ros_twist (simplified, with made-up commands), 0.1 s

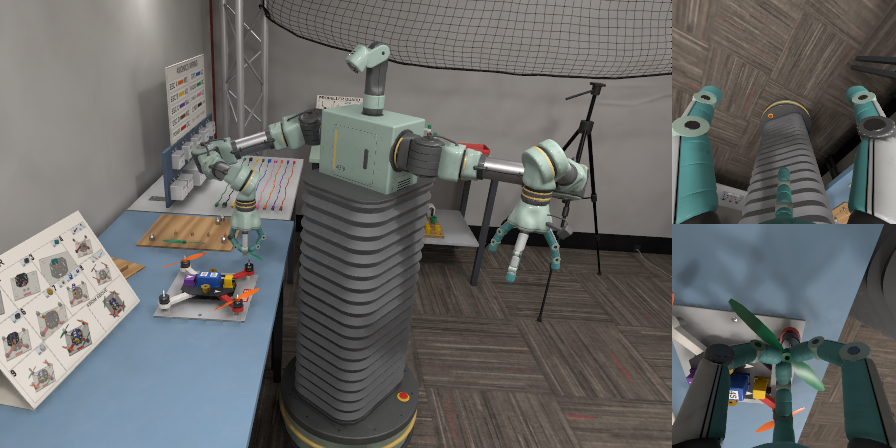R 372 -177 92, 0 -1 -100, -29 96 -1, 9, tips 0 -11 132, 15 8 132, -8 4 132. L 205 580 303, 0 0 -100, 99 15 0, 142, tips 0 82 147, 71 -41 147, -71 -41 147. Base. Camera 1245 873 810, -71 -57 -41, -65 76 6

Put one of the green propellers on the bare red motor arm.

right_twist: {linear: {x: -0.001, y: 0.004, z: -0.022}, angular: {x: 0.00, y: 0.00, z: 0.00}}
right_gripper: {position: 0.000}
right_thumb: {thumb_x: 0.000, thumb_y: 0.000, thumb_z: 0.000}
right_index: {index_x: 0.000, index_y: 0.000, index_z: 0.000}
right_middle: {middle_x: 0.000, middle_y: 0.000, middle_z: 0.000}
left_twist: {linear: {x: 0.000, y: 0.000, z: 0.000}, angular: {x: 0.00, y: 0.00, z: 0.00}}
left_gripper: {position: 0.142}
left_thumb: {thumb_x: 0.000, thumb_y: 0.000, thumb_z: 0.000}
left_index: {index_x: 0.000, index_y: 0.000, index_z: 0.000}
left_middle: {middle_x: 0.000, middle_y: 0.000, middle_z: 0.000}
cmd_vel: {linear: {x: 0.000, y: 0.000}, angular: {z: 0.00}}
